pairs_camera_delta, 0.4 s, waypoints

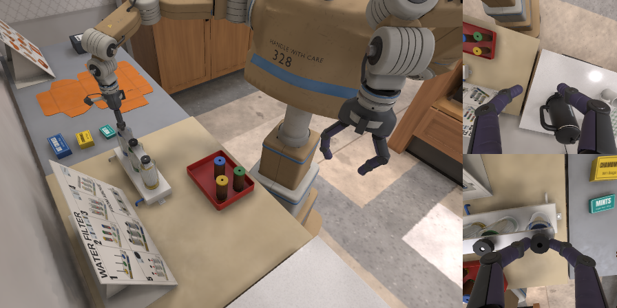R -405 -111 1059, -4 69 72, -44 -66 61, 24, tips 0 -21 145, 0 20 146. L 232 15 586, -3 69 72, 83 42 -37, 54, tips 0 35 146, 0 -35 147. Base. Camera 888, 4 -69 -72

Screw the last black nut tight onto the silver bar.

R: position x=+0 y=+4 z=+4 rotation rx=+0.0 ry=+0.0 rz=+0.0 grip=-15 thumb thumb_x=+0 thumb_y=+14 thumb_z=-5 index index_x=+0 index_y=-21 index_z=-9 | L: position x=+1 y=+0 z=+0 grip=-1 thumb thumb_x=+0 thumb_y=+0 thumb_z=+0 index index_x=+0 index_y=-1 index_z=+0 | base forward=+0 left=+0 turn_left=+0.0
